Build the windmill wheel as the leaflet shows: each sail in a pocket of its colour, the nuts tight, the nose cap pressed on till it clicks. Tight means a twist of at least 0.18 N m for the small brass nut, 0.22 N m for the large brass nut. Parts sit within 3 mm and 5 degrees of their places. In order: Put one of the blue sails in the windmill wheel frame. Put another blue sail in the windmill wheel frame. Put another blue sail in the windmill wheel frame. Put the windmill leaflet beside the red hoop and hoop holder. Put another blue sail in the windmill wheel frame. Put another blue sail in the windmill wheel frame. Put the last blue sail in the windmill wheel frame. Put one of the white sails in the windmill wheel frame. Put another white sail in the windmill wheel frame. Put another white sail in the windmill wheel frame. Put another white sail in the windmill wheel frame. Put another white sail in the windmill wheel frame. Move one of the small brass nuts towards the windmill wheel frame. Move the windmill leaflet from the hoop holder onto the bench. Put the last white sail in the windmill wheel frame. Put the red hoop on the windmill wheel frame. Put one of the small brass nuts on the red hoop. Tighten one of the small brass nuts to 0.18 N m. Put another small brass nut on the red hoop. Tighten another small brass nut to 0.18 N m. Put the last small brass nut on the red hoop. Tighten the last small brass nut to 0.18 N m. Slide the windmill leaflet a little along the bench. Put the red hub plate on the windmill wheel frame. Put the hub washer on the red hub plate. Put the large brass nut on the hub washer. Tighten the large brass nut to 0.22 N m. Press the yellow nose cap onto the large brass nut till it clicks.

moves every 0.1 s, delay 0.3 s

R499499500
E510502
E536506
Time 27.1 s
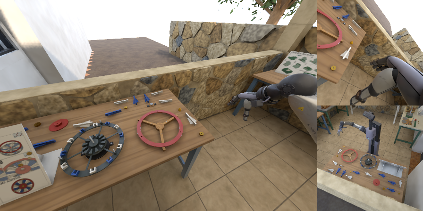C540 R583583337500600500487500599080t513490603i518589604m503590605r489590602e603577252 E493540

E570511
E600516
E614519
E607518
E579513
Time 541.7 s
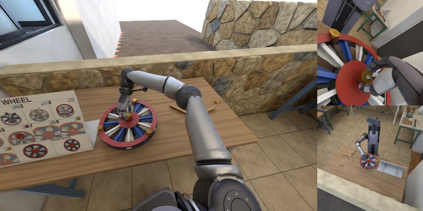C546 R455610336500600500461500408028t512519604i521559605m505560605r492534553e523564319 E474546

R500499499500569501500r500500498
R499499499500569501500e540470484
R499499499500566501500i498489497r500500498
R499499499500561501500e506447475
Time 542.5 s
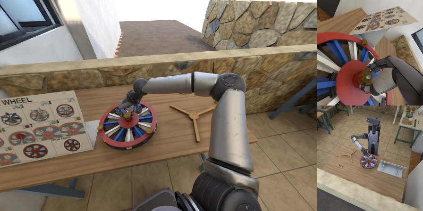C546 R454610336501600500401501517027t512519604i520558606m504559605r492534549e545550313 E474546

R501499500500558500500e430453446
R501499500501562500500r499501500
R501499500501565500500e438487463
R500499500501568500500
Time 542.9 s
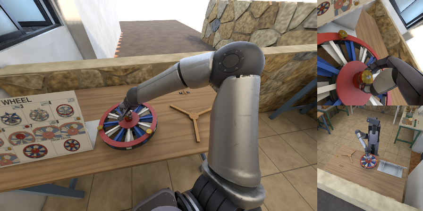C546 R454610336500600499430501571027t511518604i520558606m504559605r492535547e532527298 E474546

R500499500501569500500
R500499499500569499500e451517492
R500499499500569499500m501494498r500501499
R500499499500569500500e462529509
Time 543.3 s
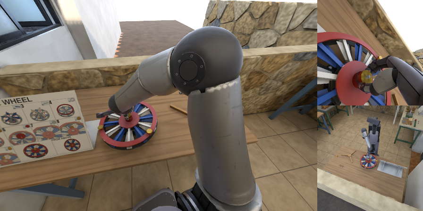C546 R455610337499600499506501600027t513518605i520558606m504558605r491536547e506520283 E474546

R500499499500569500500e471534521
R500499499500569500500e478539529
R500500499499569500500
R500500499499569500500
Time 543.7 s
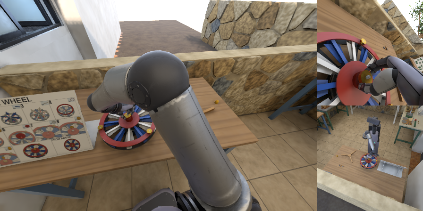C546 R455610336499600500574500567027t512518605i520557605m505558605r491536547e493528285 E474546

R500499499499568500500
R500499499499553500500
R500499499499532500500
hold
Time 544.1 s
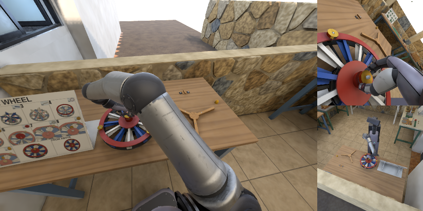C546 R455610336499600501600501504027t511518605i520557605m505558605r491536546e488538291 E474546

R500499499500504500500
hold
Rt504519495
Rt503512497i499494498m500496499
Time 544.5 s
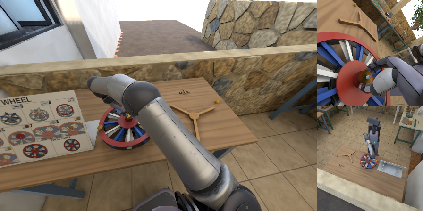C546 R455610336500600500595500467027t511518605i520557606m505558605r491536546e486546296 E474546

Rt501503500i500499500m500499500
Rt500499500i500501500m500501500
Rt500497500i500502500m500502500
R500499499500494500500t500497500i500503500m500503500
R500500499500474500500t500495500i500506500m500505500r500500501
R500500499500454500500t501496500i500506500m500506500r500499504
R500499499500439500500t501498500m500504500r501497505e511463478
